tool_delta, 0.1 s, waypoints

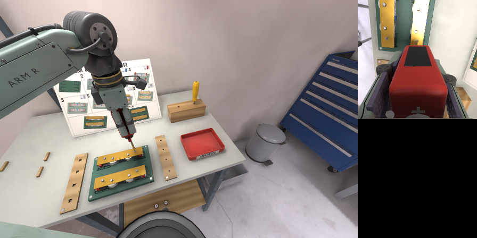R -166 298 302, 0 100 2, -41 -2 91, 42. Base. Head -18 43. Camera 487, 0 68 74, 100 0 0

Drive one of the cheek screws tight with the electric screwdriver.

R500500499500500495489 B500500500 E501500
